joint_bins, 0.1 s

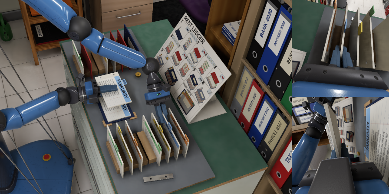R joints -47 -8 84 71 37 23, 493 42 112, 98 21 0, 0 0 -100, 9. L joints -17 46 30 46 -54 107, 697 -102 92, 26 -68 -69, -93 -36 0, 9. Torso joints 803. Base. Camera 552 -1041 1309, 5 66 -75, 100 -2 5

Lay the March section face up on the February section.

128 128 128 128 128 128 0 128 127 129 128 128 128 0 128 128 128 128
